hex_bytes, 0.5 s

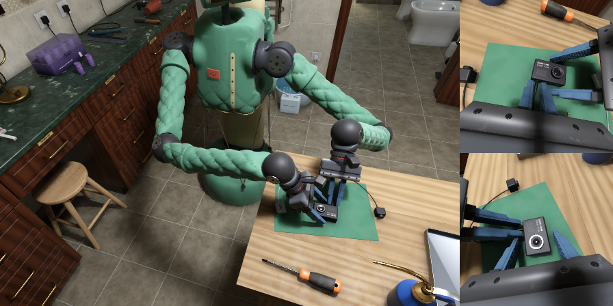R 225 732 438, 63 75 -19, -28 -1 -96, 66. L 269 728 466, -18 76 -62, -96 0 28, 14. Camera 753, -5 73 68, 100 7 0

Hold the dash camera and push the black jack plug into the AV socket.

8187F54777F68017F03B580F8004B48027F67FC7EA
